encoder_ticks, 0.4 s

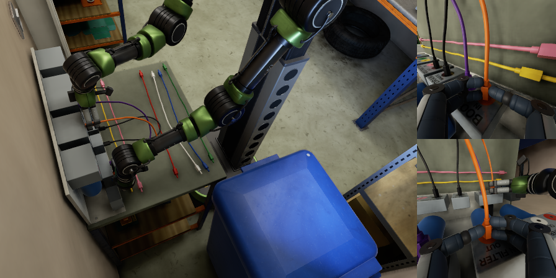R joints -27 38 65 -22 -105 -69, 647 62 241, 9 34 -93, -6 94 34, 7, tips 0 -11 126, 12 13 131, -12 14 131. L joints 2 22 56 -3 -70 -92, 613 160 45, 10 -61 -79, 9 80 -60, 7, tips 0 12 127, 12 -12 131, -12 -13 131. Torso joints 767. Base. Camera 640 678 1084, -33 -42 -84, -89 43 14
1744,2480,2786,1803,855,1263,7,0,-11,126,12,13,131,-12,14,131,2071,2296,2685,2018,1256,1004,7,0,12,127,12,-12,131,-12,-13,131,767,0,0,2048

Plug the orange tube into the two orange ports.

1744,2480,2786,1804,854,1263,18,0,-18,130,12,17,130,-12,17,131,2071,2295,2685,2018,1256,1004,19,0,19,130,12,-17,130,-12,-17,130,767,0,0,2048
